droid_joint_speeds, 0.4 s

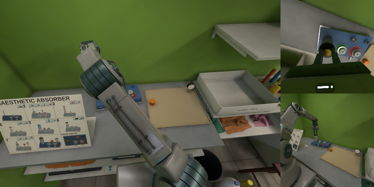R joints -44 52 -34 61 28 74 172, 636 304 180, 0 0 -100, 36 -93 -1, 27. Torso joints 592. Base. Camera 2 139 723, 67 -10 -73, -15 -99 0

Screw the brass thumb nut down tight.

[0.00, 0.00, 0.00, 0.00, 0.00, 0.00, 0.00, 0.56, 0.000, 0.000, 0.000, 0.000]
